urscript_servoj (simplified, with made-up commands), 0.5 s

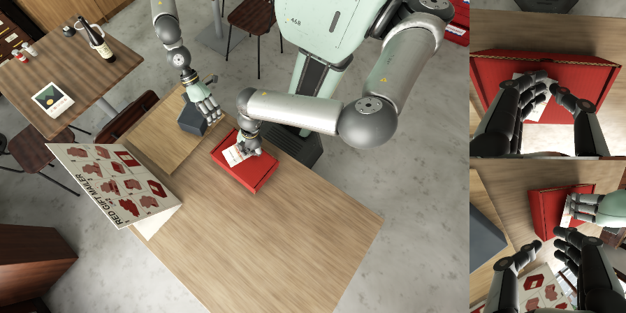R joints 97 64 -108 122 -46 7 61, 479 -157 183, 15 55 -82, 0 83 55, 19, tips 0 -19 145, 23 18 147, 0 18 147, -23 17 146. L joints 97 11 -114 102 -68 1 89, 460 21 91, 2 3 -100, 2 100 3, 4, tips 0 12 145, 23 -10 147, 0 -10 147, -23 -9 147. Torso joints 769. Base. Camera 729 229 894, -24 -28 -93, -64 77 -6
right: servoj([1.6950, 1.1234, -1.8795, 2.1305, -0.7983, 0.1191, 1.0587])
right: rq_move(217)
right: set_thumb([0.000, -0.019, 0.145])
right: set_index([0.023, 0.018, 0.147])
right: set_middle([0.000, 0.018, 0.147])
right: set_ring([-0.023, 0.017, 0.146])
left: servoj([1.6886, 0.1856, -1.9858, 1.7739, -1.1910, 0.0193, 1.5492])
left: rq_move(247)
left: set_thumb([0.000, 0.012, 0.145])
left: set_index([0.023, -0.010, 0.147])
left: set_middle([0.000, -0.010, 0.147])
left: set_ring([-0.023, -0.009, 0.147])
set_torso([0.769])
set_base([0.000, 0.000, 0.0000])

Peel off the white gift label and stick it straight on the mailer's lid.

right: servoj([1.4826, 1.0293, -1.8678, 2.0181, -0.5383, 0.0587, 1.1583])
right: rq_move(215)
right: set_ring([-0.023, 0.018, 0.146])
left: servoj([1.6778, 0.1808, -1.9946, 1.7580, -1.1894, 0.0272, 1.5384])
left: rq_move(240)
left: set_index([0.023, -0.010, 0.146])
left: set_middle([0.000, -0.013, 0.148])
left: set_ring([-0.023, -0.017, 0.150])
set_base([0.000, 0.000, -0.0005])
